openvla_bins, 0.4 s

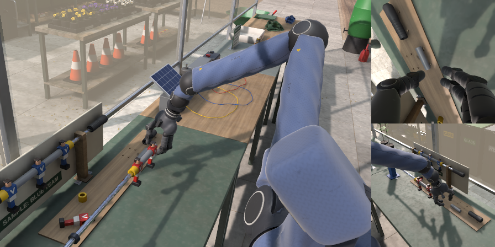R -138 93 1491, -44 72 53, 60 68 -43, 36, tips 0 -30 176, 15 28 178, -15 29 178. Base. Camera 1739, 10 -87 -48

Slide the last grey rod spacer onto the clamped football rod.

108 122 149 133 109 72 61 128 128 128 128 128 128 128 128 128 128 128 128
